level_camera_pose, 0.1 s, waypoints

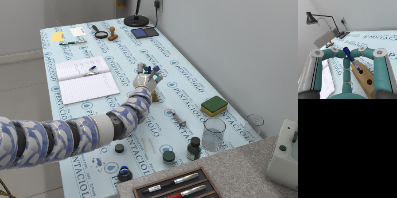R 0 603 961, 14 3 99, 49 87 -10, 11, tips 0 -12 132, 14 9 132, -11 5 131. Camera 723, 0 62 79, 100 0 0
R500651490514503599549587490011t500500500i500500500m500500500

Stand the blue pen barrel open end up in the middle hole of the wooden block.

R500652491514503599549586490000t500502499i495497497m502501499
